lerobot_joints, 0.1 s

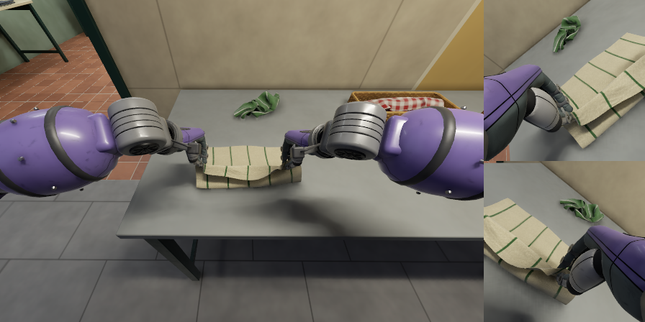R joints 98 54 -78 126 45 -72 65, 493 -122 89, 0 6 -100, 98 18 1, 0, tips 16 44 122, 21 57 125, 4 58 124, -12 55 122. L joints 94 51 -73 124 44 -74 63, 501 110 89, -1 -7 -100, -98 19 -1, 0, tips 16 -44 122, 22 -56 125, 4 -54 124, -12 -51 122. Torso joints 384. Base. Head 0 49. Camera 179 0 460, 66 0 -75, 0 -100 0
{"right_j1.pos": 98.2, "right_j2.pos": 54.2, "right_j3.pos": -78.1, "right_j4.pos": 125.8, "right_j5.pos": 44.8, "right_j6.pos": -71.6, "right_j7.pos": 65.4, "right_grip.pos": 0, "right_thumb_x.pos": 16.4, "right_thumb_y.pos": 43.9, "right_thumb_z.pos": 121.5, "right_index_x.pos": 21.3, "right_index_y.pos": 57.0, "right_index_z.pos": 124.6, "right_middle_x.pos": 4.2, "right_middle_y.pos": 58.2, "right_middle_z.pos": 123.6, "right_ring_x.pos": -12.4, "right_ring_y.pos": 54.6, "right_ring_z.pos": 121.5, "left_j1.pos": 94.3, "left_j2.pos": 50.7, "left_j3.pos": -72.9, "left_j4.pos": 123.5, "left_j5.pos": 44.4, "left_j6.pos": -74.1, "left_j7.pos": 62.6, "left_grip.pos": 0, "left_thumb_x.pos": 15.6, "left_thumb_y.pos": -44.2, "left_thumb_z.pos": 122.4, "left_index_x.pos": 21.6, "left_index_y.pos": -56.5, "left_index_z.pos": 125.5, "left_middle_x.pos": 4.2, "left_middle_y.pos": -54.0, "left_middle_z.pos": 124.1, "left_ring_x.pos": -12.4, "left_ring_y.pos": -50.8, "left_ring_z.pos": 121.9, "t1.pos": 384.0, "forward.pos": 0.0, "left.pos": 0.0, "turn_left.pos": 0.0, "pan.pos": 0.0, "tilt.pos": 48.7}

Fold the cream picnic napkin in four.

{"right_j1.pos": 98.3, "right_j2.pos": 51.5, "right_j3.pos": -77.3, "right_j4.pos": 121.2, "right_j5.pos": 44.8, "right_j6.pos": -72.8, "right_j7.pos": 66.9, "right_grip.pos": 0, "right_thumb_x.pos": 16.8, "right_thumb_y.pos": 51.4, "right_thumb_z.pos": 118.3, "right_index_x.pos": 20.5, "right_index_y.pos": 49.6, "right_index_z.pos": 121.9, "right_middle_x.pos": 4.2, "right_middle_y.pos": 57.8, "right_middle_z.pos": 123.7, "right_ring_x.pos": -12.4, "right_ring_y.pos": 55.2, "right_ring_z.pos": 121.6, "left_j1.pos": 94.4, "left_j2.pos": 48.0, "left_j3.pos": -72.3, "left_j4.pos": 119.2, "left_j5.pos": 43.4, "left_j6.pos": -75.2, "left_j7.pos": 64.5, "left_grip.pos": 0, "left_thumb_x.pos": 16.7, "left_thumb_y.pos": -54.8, "left_thumb_z.pos": 118.2, "left_index_x.pos": 20.5, "left_index_y.pos": -46.3, "left_index_z.pos": 121.3, "left_middle_x.pos": 4.3, "left_middle_y.pos": -51.6, "left_middle_z.pos": 123.1, "left_ring_x.pos": -12.4, "left_ring_y.pos": -50.8, "left_ring_z.pos": 121.9, "t1.pos": 384.0, "forward.pos": 0.0, "left.pos": 0.0, "turn_left.pos": 0.0, "pan.pos": 0.1, "tilt.pos": 48.7}
